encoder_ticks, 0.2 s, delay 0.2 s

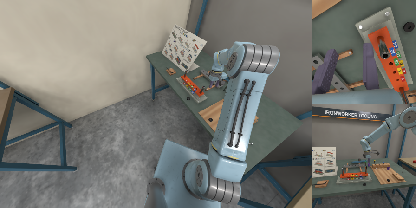R joints -8 45 -5 81 -25 77 -51, 619 28 152, -18 -13 -97, -58 82 0, 41. Torso joints 582. Camera 5 210 700, 51 20 -84, 36 -93 0
1953,2558,1986,2974,1765,2924,1466,41,582

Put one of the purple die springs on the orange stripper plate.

2039,2535,1962,3074,1807,2836,1487,41,582
